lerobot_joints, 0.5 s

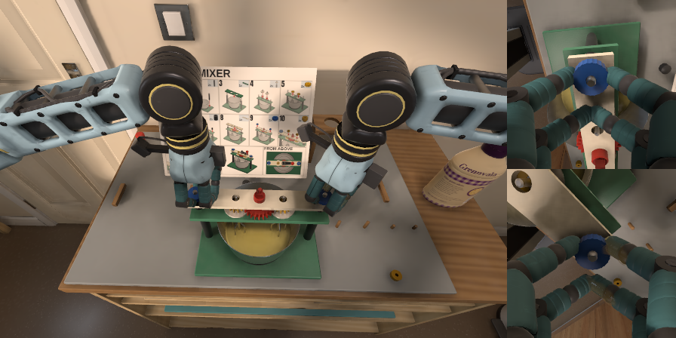R joints 104 49 -93 126 102 -91 121, 370 -138 1056, -1 0 -100, 70 -71 0, 17, tips 19 -15 129, 19 18 130, -19 4 125, -19 -5 125. L joints 89 38 -78 119 95 -100 -106, 383 93 1057, 0 -1 -100, 99 -12 0, 20, tips 19 17 129, 19 -19 131, -19 -4 125, -19 4 125. Torso joints 733. Base. Head 0 50. Camera 134 1 1428, 64 0 -77, 0 -100 0
{"right_j1.pos": 104.3, "right_j2.pos": 49.5, "right_j3.pos": -93.3, "right_j4.pos": 125.5, "right_j5.pos": 102.0, "right_j6.pos": -90.8, "right_j7.pos": 121.1, "right_grip.pos": 15, "right_thumb_x.pos": 19.4, "right_thumb_y.pos": -15.5, "right_thumb_z.pos": 129.1, "right_index_x.pos": 18.6, "right_index_y.pos": 17.7, "right_index_z.pos": 130.1, "right_middle_x.pos": -18.6, "right_middle_y.pos": 4.0, "right_middle_z.pos": 124.6, "right_ring_x.pos": -18.6, "right_ring_y.pos": -4.8, "right_ring_z.pos": 124.8, "left_j1.pos": 89.3, "left_j2.pos": 38.3, "left_j3.pos": -78.4, "left_j4.pos": 118.9, "left_j5.pos": 94.8, "left_j6.pos": -99.8, "left_j7.pos": -106.0, "left_grip.pos": 18, "left_thumb_x.pos": 19.4, "left_thumb_y.pos": 17.4, "left_thumb_z.pos": 129.4, "left_index_x.pos": 18.6, "left_index_y.pos": -18.7, "left_index_z.pos": 130.8, "left_middle_x.pos": -18.6, "left_middle_y.pos": -4.4, "left_middle_z.pos": 125.2, "left_ring_x.pos": -18.6, "left_ring_y.pos": 4.4, "left_ring_z.pos": 125.3, "t1.pos": 732.6, "forward.pos": 0.0, "left.pos": 0.0, "turn_left.pos": 0.0, "pan.pos": 0.1, "tilt.pos": 50.0}

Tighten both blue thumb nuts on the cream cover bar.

{"right_j1.pos": 105.2, "right_j2.pos": 49.8, "right_j3.pos": -93.6, "right_j4.pos": 127.0, "right_j5.pos": 102.5, "right_j6.pos": -90.5, "right_j7.pos": 138.1, "right_grip.pos": 2, "right_thumb_x.pos": 18.4, "right_thumb_y.pos": 21.8, "right_thumb_z.pos": 102.4, "right_index_x.pos": 18.6, "right_index_y.pos": -33.4, "right_index_z.pos": 81.1, "right_middle_x.pos": -18.6, "right_middle_y.pos": -32.8, "right_middle_z.pos": 87.7, "right_ring_x.pos": -18.6, "right_ring_y.pos": 32.1, "right_ring_z.pos": 87.8, "left_j1.pos": 88.9, "left_j2.pos": 38.3, "left_j3.pos": -77.6, "left_j4.pos": 120.2, "left_j5.pos": 94.9, "left_j6.pos": -100.5, "left_j7.pos": -118.4, "left_grip.pos": 4, "left_thumb_x.pos": 18.2, "left_thumb_y.pos": -22.0, "left_thumb_z.pos": 102.6, "left_index_x.pos": 18.6, "left_index_y.pos": 34.3, "left_index_z.pos": 76.8, "left_middle_x.pos": -18.6, "left_middle_y.pos": 33.5, "left_middle_z.pos": 87.1, "left_ring_x.pos": -18.6, "left_ring_y.pos": -33.5, "left_ring_z.pos": 87.2, "t1.pos": 732.8, "forward.pos": -0.2, "left.pos": -0.1, "turn_left.pos": 0.0, "pan.pos": 0.2, "tilt.pos": 50.0}
